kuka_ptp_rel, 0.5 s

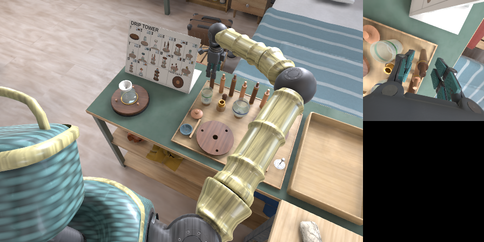R joints 102 39 61 73 106 73 -39, 909 -332 144, -1 0 -100, 92 -38 -1, 52. Torso joints 687. Camera 1 -215 1065, 54 3 -84, 3 -100 -2

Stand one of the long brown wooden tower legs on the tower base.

PTP_REL {A1 -0.36, A2 -0.10, A3 -0.08, A4 -0.19, A5 -0.01, A6 -0.28, A7 -0.10}
GRIP(11.7)
